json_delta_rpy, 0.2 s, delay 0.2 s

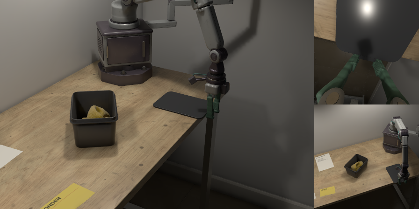R 411 227 865, -1 0 -100, -70 71 1, 36. Camera 1614 -361 1585, -84 27 -47, 29 96 2

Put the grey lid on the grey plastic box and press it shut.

{"arm": {"grip": 0.27}}
